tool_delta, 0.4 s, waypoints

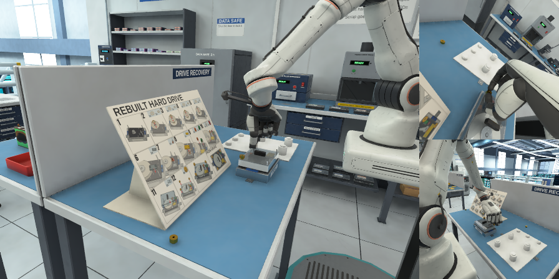R 185 313 896, 0 100 3, 38 -3 92, 1, tips 24 50 154, 26 82 156, 9 62 93, -14 58 84, -30 58 76. Base. Camera 369, 1 31 95, 100 -4 0

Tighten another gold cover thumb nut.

R501499501500496599499t503518491i504484490m500502496r499502496l500501497 B500500500
